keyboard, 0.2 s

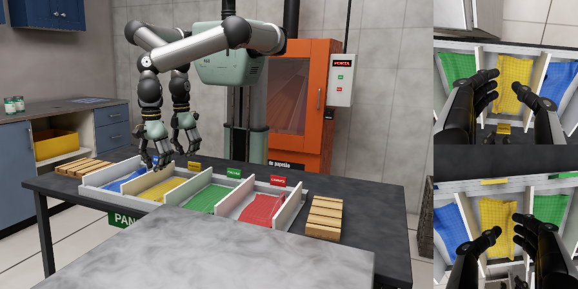R -111 332 1193, 8 100 -4, 89 -9 -45, 21, tips 0 -16 145, 23 20 147, 0 22 147, -23 20 147. L -195 331 1032, 3 100 -2, -89 4 45, 24, tips 0 19 145, 23 -20 147, 0 -22 146, -23 -20 146. Base. Camera 460, 0 25 97, 100 -1 0

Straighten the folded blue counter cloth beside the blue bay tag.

R> z4 thumb 0 -10 0 middle 0 -4 1
